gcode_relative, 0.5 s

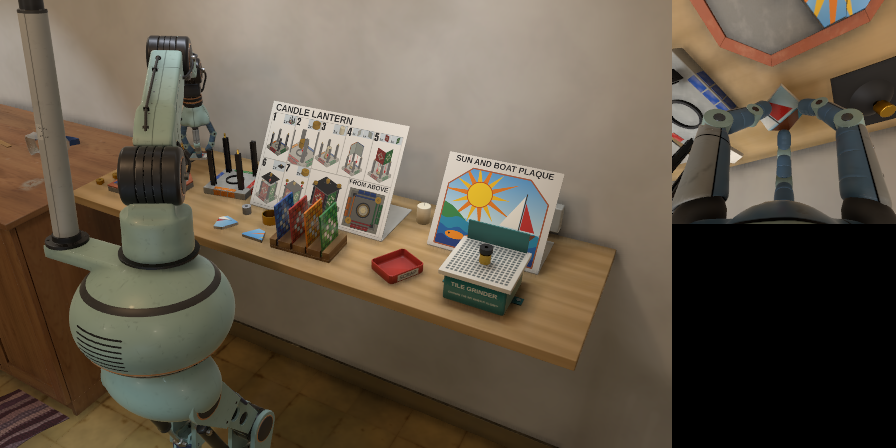R 556 348 75, 1 1 -100, 82 57 1, 38, tips 0 -25 147, 24 13 147, -24 14 147. Base. Camera -868 -815 848, 78 38 -51, 43 -90 -2

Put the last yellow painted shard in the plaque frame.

G91 G1 X-47.1 Y12.1 Z3.5 A-0.4 B0.0 C53.3 S23.1
